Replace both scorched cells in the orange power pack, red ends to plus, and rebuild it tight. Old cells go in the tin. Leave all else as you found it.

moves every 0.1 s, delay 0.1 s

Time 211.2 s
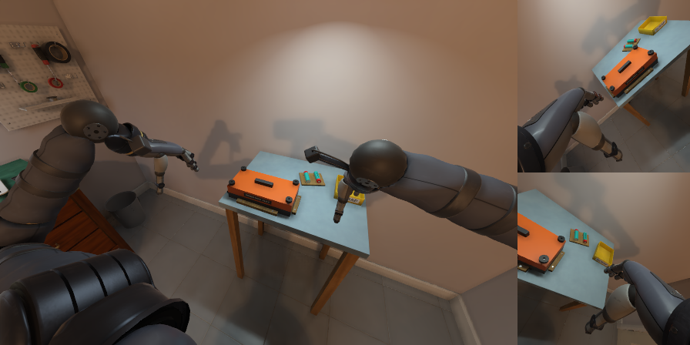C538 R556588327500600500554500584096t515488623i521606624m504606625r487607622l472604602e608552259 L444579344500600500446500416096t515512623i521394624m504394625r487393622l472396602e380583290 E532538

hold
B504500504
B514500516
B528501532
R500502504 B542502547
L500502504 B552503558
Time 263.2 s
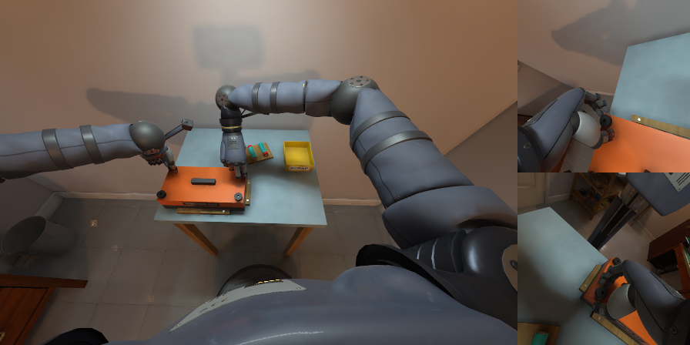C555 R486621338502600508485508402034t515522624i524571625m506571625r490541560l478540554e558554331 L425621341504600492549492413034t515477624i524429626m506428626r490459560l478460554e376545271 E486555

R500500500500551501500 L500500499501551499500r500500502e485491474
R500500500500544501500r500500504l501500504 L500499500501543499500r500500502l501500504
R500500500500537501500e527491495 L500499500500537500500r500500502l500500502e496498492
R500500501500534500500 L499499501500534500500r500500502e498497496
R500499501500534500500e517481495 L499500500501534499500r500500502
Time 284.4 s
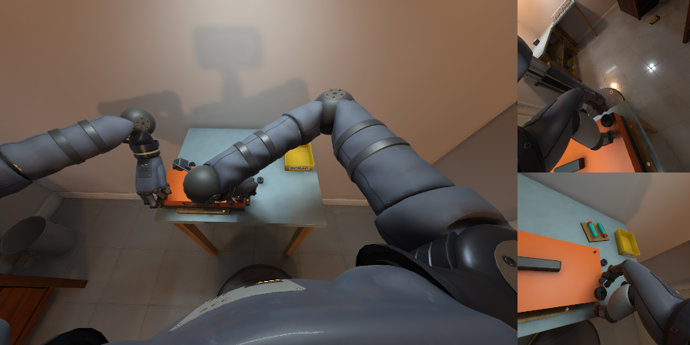C555 R484621311496600493557508581035t515521624i524571626m507571625r490540566l479539559e542562330 L424621315500600508496492600035t515478624i523429625m507429625r490460566l479461560e380557276 E486555

Rt500503500i500495500m500495500 Lt500497500i500505500m500505500
Rt500503500i500495500m500495500 L499500500t500497500i500505500m500505500
Rt500503500i500494500m500495500 Lt500497500i500505500m500505500
R500500500500499500500t500503500i500494500m500495500 L500499500500499500500t500497500i500505500m500505500
Rt500503501i500500499m500495500 Lt500496500i500505500m500505500
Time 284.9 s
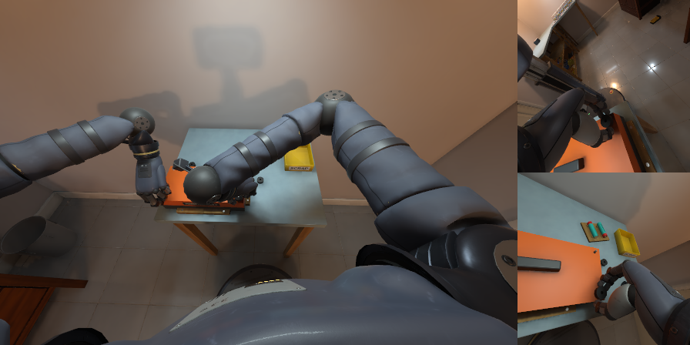C555 R484621311496600493557508582023t515526624i524564626m507564626r490540566l479539559e541561330 L423621314500600508495492600022t515473624i523436626m507436625r490460566l479461560e379558276 E486555

R500500499500499501500t500504500m500500499 L500500500500499500500t500499500i500501500m500501500
R499500499500497501500t500505500m500501499 L500500500500497500500t501489497i499505498m499505497r500500498l500500499
R499500500500494500500t500501499m500498499 L500500500500494500500t502479493i498510496m499510495r500500497l500500497
R500500500500486500500t501510497i499494499m499491498r500500499l500500499 L500500500500486500500t503474491i498513495m499513494r500500497l501500497
R500500500500475500500t502520493i498489497m499487495r500500497l500500497 L500499500500475500500r500500497
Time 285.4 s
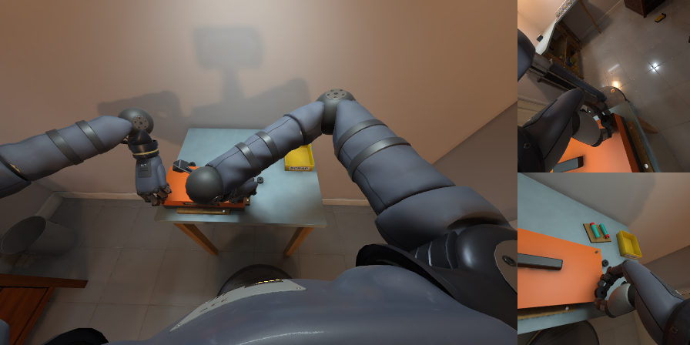C555 R484621311496600493551508586020t515529624i524565625m507563625r490540566l479539559e543559330 L423621314499600508488492599018t515471624i523439625m506438625r490460564l479461558e379558275 E486555

R499500500500460500500t502526490i498487496m499485493e521481504 L501499500500460500500t503475491i498513495m500514494r500500497l501499498e488501483
R499500500500448500500t501522493i498490497m500488495r500500497l501500497 L501499500501448500500r500500497l500500498
R499499500500443501500t501517495i499493498m500491497r500500497e543476501 L500499500501443500500r500500497l500500498
R499499499500442500500t501519494i499492498m500490496l501501498 L500499500500443500500i498513496r500499497l500500498
R499500499500442500500t501522492i499491497m500489495r500500497l500500498e547481495 L500499500500443500500e481495461
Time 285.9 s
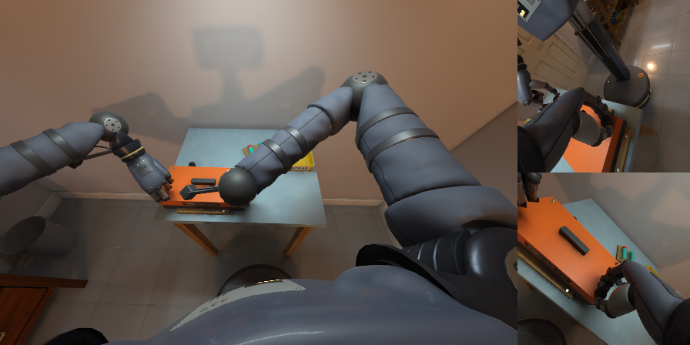C555 R484621311503600492469508595017t516530624i524563625m506561625r491540561l479539555e561548331 L423621314493600504417492555017t514471624i524439625m507438625r490460559l479460554e369559261 E486555

R499500498500443500500t501524491i498489496m500488494l500500498 L499499500501443500500r500499498l500499498
R500500498500447501500t501525490m499487494r499500497l500500498e531479491 L499499500501447500500
R500500498499451501500l500501498 L499500500500451500500
R500500498499459500500t501524491r500501498 L499499500500459500500t504475491m498514494r499499499l500499499
R499500499499468500500 L499499499501468500500
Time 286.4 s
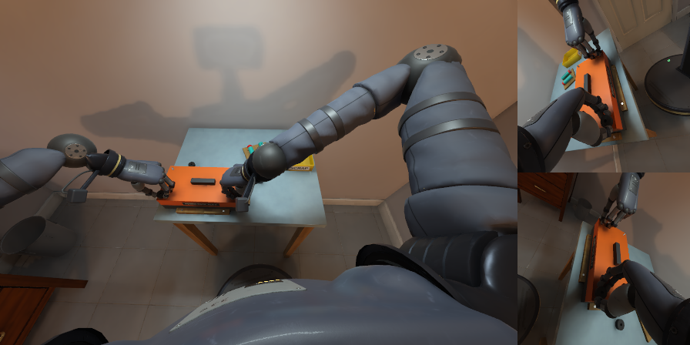C555 R484621311508600498404508527016t516532624i524563625m505561625r490540558l479540552e574536327 L424621315493600496408492462017t514471624i524440625m507438625r490459557l478459552e363556243 E486555

R500500499499473500500 L499500499501473500500
R500500499500474500500t499516495i499492498m501491497r499501499l500501499 L499500499500474500500r500498499e498496490
R499500499500474500500e495499501 L499499499500474501500
R499500499500472500500m501491496r500502499e509530505 L499500499500472501500
R500500498500469500500i498493498l500501500e515549506 L499500500500470501500
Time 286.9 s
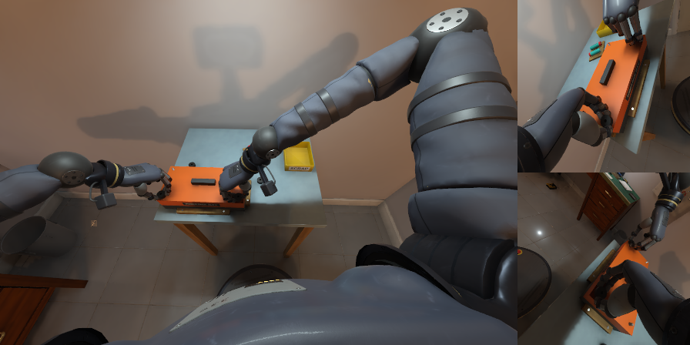C555 R484621311508600502403508476017t516530624i524563625m506561625r490541556l478541551e573534327 L424621315496600494438493422017t514470624i524439626m506438625r490457556l478458551e362556238 E486555

R501500498500468500500t499521493i498492498m500490496e510552505 L499500499500469501500
R501500499500465500500t499518494i498493498m500491496 L499500499500466501500
R501500499500460500500t500520493i498491497m500490496 L499500499499460501500
R501500499500454500500t500517494i499492497m500490496 L499500499499455500500
R501500499500449499500 L499500499500449500500
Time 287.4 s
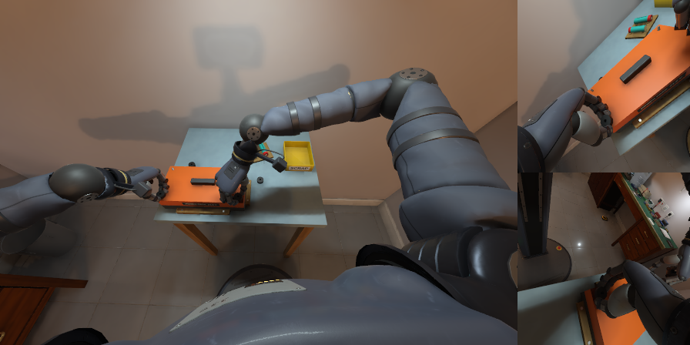C555 R484621311504600506439508421017t514530624i524563625m506562626r490543556l478542551e569553329 L423621315500600492500492400017t515470624i524439626m506438625r490457556l478458551e363558242 E486555

R501500499500445500500i499493498e457506505 L499500499500444501500
R501500500500442500500 L500500499499442501500e518513549
R501500500501442500500t502520494i498493498 L500500499499442500500
R501500500501442500500t502522492i498491497m499489495 L500500498499442500500e525502546
R501500500501444500500t501519494i498492498m499490496e463492497 L501500498499444500500e523484543
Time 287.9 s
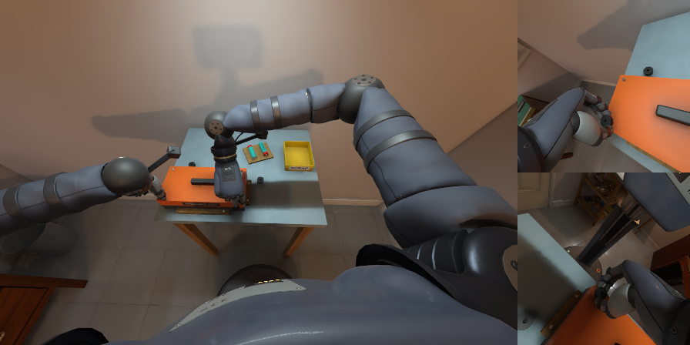C555 R484621311496600507537508407017t515530624i524563625m506561625r490543556l478542551e547554331 L423621315508600497586492449017t515470624i524440625m506438625r490457556l478458551e373565265 E486555

R501500500501463499500t501522493i498491497m500489496 L501499499499463501500e516481529
Rt501524491i498489496m500488495 L501499499
R500500500500498500500t501523492i498490496m500489495
Rt500518494i499493497m500491496
Ri499493498
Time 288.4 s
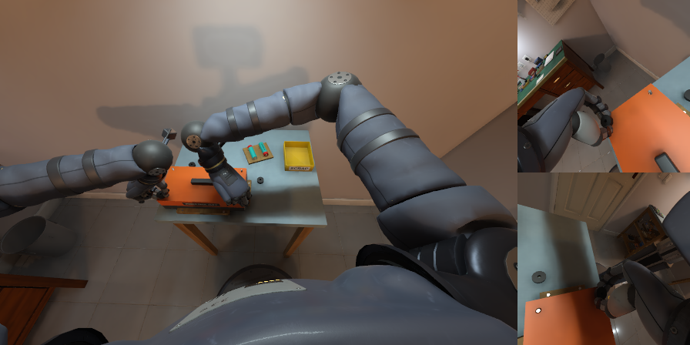C555 R484621311494600505573507432017t515530624i524563625m506561625r490543556l478542551e541552330 L423621315507600499599493490017t515470624i524440626m506438625r490457556l478458551e377560273 E486555

Rt500514496i499494498m500493497 Lt503480493i498511496m500511495
R501499500501501500500t500505499i499497500m500497499 Lt501492498i499504499m500504499
R501499500501503500500t500499500i499500500m499500500 L501499499500502500500t500501500i500499500m500499500e500492501
R500500500500509500500t500498500i500502500m500502500 L501499499500509500500t500502500i500498500m499498500e498485499
R500500500500518500500t500497500i500503500m500503500 L501500500500518499500t500503500i500497500m500497500
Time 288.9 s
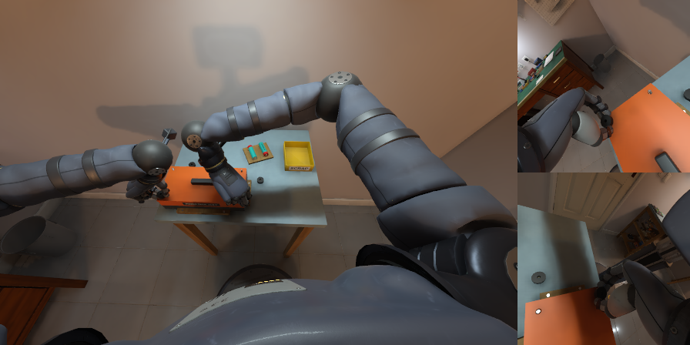C555 R484621311495600506570508429020t515528624i524564625m506563626r490543556l478542551e542552330 L423621314507600499599493487021t515472624i524438626m506436626r490457556l478458551e377557273 E486555

R500500499500534500500t500497500i500504500m500504500e521501503 L500500500500534499500t500504500i500497500m500497500
R500500499500550500500t500495500i500506500m500509500r500498503l500500502 L500500500500550500500t500506500i499491499m500493499r500501502l500500502
R499499500500557500500i500504500m500507499r500498506l501498505e541501502 L500499500500557500500t500504500i499493499r500502506l501502505
R499499500500558501500m500504499r500498506l501497504 L501499500500558500500t500502500m500496500r500502504l500501503
R500500500500557501500r500500502l500498504e544496497 L500499500501557500500i500499500r500503504l501502505e481494450
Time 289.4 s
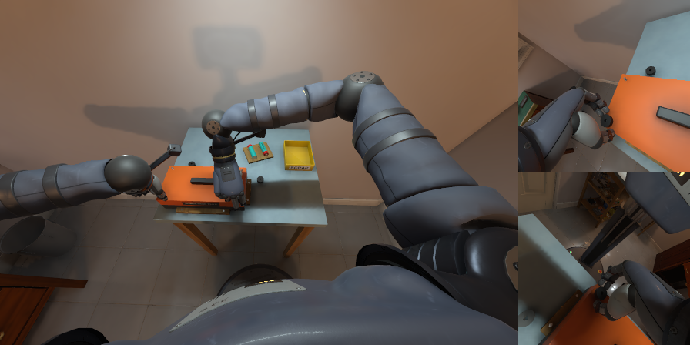C555 R484620311501600508499508400033t514523624i524571625m506572625r490541560l479541554e559552331 L423620314505600493560491420034t515478624i524429625m506429625r490458560l478460555e367552255 E486555

R500500500500555501500m500499500r500500502l500500503 L500500499501555499500r500502504
R500500500500550500500r500500502e534487494 L500499500501550499500e493497474
R500500499500544500500r500499503l500500502e524481494 L500500500500544499500r500500502l500500502
R499499500500541501500r500500502e516472495 L499500500500541499500r500499502e498494484
R500499500500538501500r500500502 L499500500501537499500
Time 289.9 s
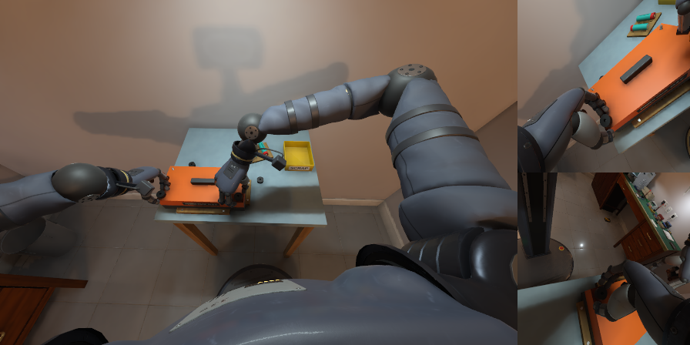C555 R484620311507600505419508442033t514522624i524571625m506571625r491540564l478540558e574543328 L423620314497600492471491405035t515478624i524428625m506428625r490461564l479461559e362550239 E486555

R500499500500534501500l501500501 L499499501501534500500
R501501499499531500500e504489497 L500501500500532500500
R500500500499531499500e509509499 L500499501500532500500
R500501501500535499500e511525500 L500500500500535500500e502498514
R500500501501538500500 L501500499500538500500
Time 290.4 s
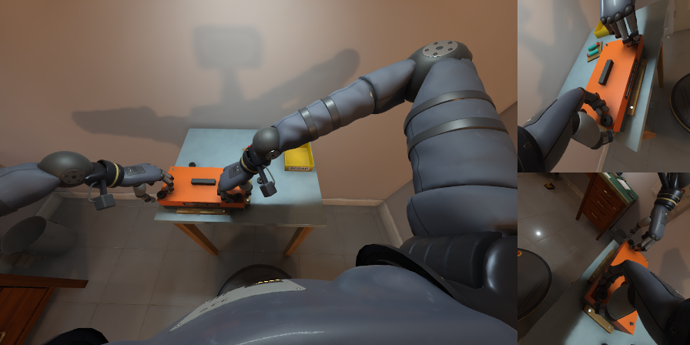C555 R484621311509600499400509500033t514522624i524571625m506571625r491540566l479539560e578543327 L423621314494600495421492440035t515478624i524428625m506428625r490460566l478461560e363549243 E486555

R500499501501540501500 L501500499500540500500
R499499501500546500500 L500500499500545500500e508502528
R499500501500551500500 L500500499500551500500
R499500501500555500500e460520508 L500500500500555500500e514502540
R500500501500558500500 L500501500500558500500
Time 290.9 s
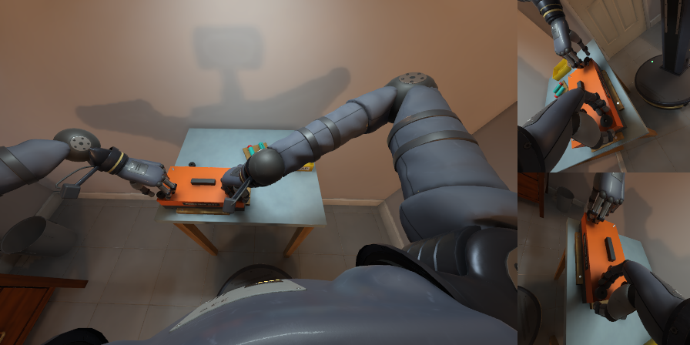C555 R484621311505600494434508575033t514522624i524571625m506571625r491540566l479539560e569555330 L423621314492600502402492519035t515478624i524428625m506428625r490460566l478461560e368551258 E486555

R500500500500559499500e446517504 L500500500500559500500e520500541
R500501499500559499500e443496502 L500500499500559500500
R501501499501559499500e445483499 L499500499500559500500
R501500500501558498500e454480497 L498501499500557501500
R501499500500540498500e471485497 L499500500500539501500
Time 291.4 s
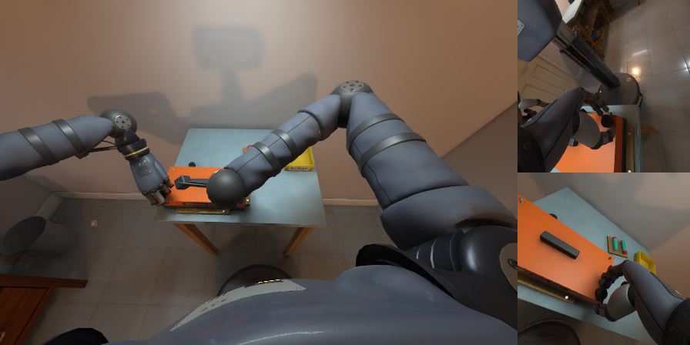C555 R484622311496600493536508593033t514522624i524571625m506571625r491540566l479539560e542554330 L423621314499600508472492596035t515478624i524428625m506428625r490460566l478461560e379550276 E486555

L500500501500516501500
R501500499499503499500
R500500499 L501499500
R500500500500500500500
hold
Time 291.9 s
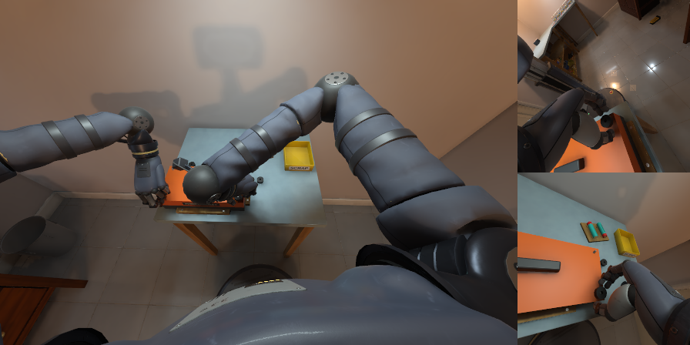C555 R484621311495600494558508581033t514522624i524571625m506571625r491540566l479539560e539552330 L423621314500600508496492600035t515478624i524428625m506428625r490460566l478461560e380549278 E486555

R500500500t501505500i500496500m500496500 Lt500496500i500504500m500505500
hold
Ri500496500m500496500 Lt500496500i500504500m500505500
Rt500504500i500496500m500496500 Lt500496500i500504500m500505500
R500500500500499500500i500496500m500496500 Li500504500m500505500
Rt500504500i500496500m500496500 L500500500500499500500t500497500i500504500m500505500
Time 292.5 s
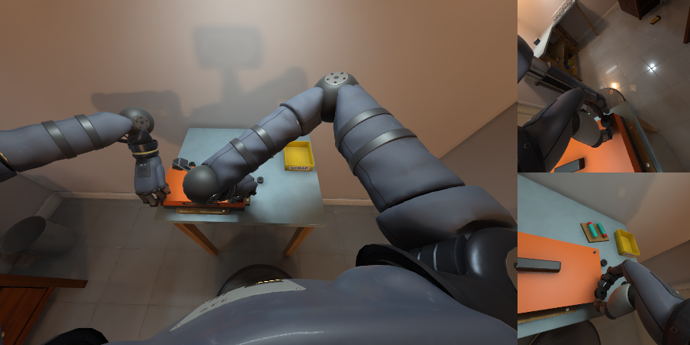C555 R484621311496600494557508581022t515528624i524565625m506565625r491540566l479539560e539552330 L423621314500600508496492600023t515473624i524434625m506435626r490460566l478461560e380549277 E486555

Rt500501500i499500500m500499500 Lt500501500i500504500m500501499
R500500500500499500500t501509498i499497499m500497499r500500499l500500499 L500500500500499500500i500504500m500500499
R500500500500498500500t501517495i499493498m500493497r500500497l500500497 L500500500500499500500t500498500i500501500m500503499
R500500500500497500500t502520493i499490497m500490496 L500500500500497500500t501489498i499503499m500507498r500500499l500500499
R500500500500493500500r500500497l501500497 L500500500500492500500t501484496i499506498m500509497r500500497l501500497
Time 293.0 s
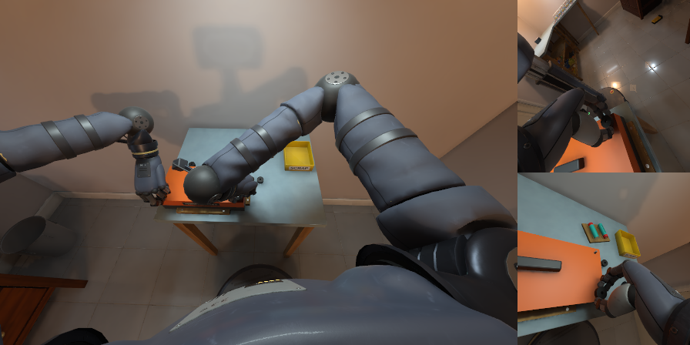C555 R484621311496600494555508583018t516531624i524563625m506564625r491540564l479540558e539551330 L423621314499600508493492599021t515473624i524438625m506437625r490460566l478461560e380549277 E486555

R500500500500484500500t501520493i498490497m500490496r500500497 L500500500500484500500
R500500500500472500500l500500498 L500500500500473500500t502485496i499507498m500509497r500500497l501499497e492501490
R499500501500458500500r499500497l500500498 L500500500500458500500r500500497
R499500500500447500500l500500498e534479502 L500500500500447500500t502485496l500500498e479501472
R499500500500443500500i499491497r500501497l500501498 L500500500501442500500t503482495i498508498m499511496r500500497l500500498
